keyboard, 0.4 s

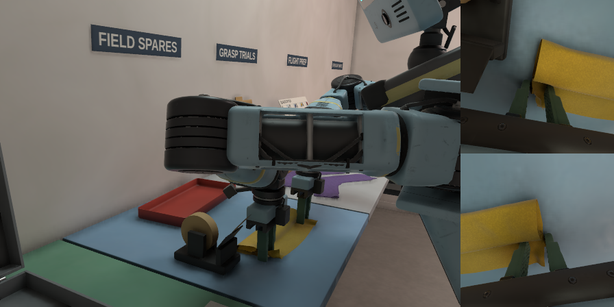R 212 386 987, -3 100 -3, 49 4 87, 25. L 92 386 775, 2 100 4, 49 -5 87, 24. Base. Camera 1199, 1 21 98, 100 -4 0

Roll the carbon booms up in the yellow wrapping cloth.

R> a6 s10 k2 j1 x18 L> d6 w10 i2 l1 x17
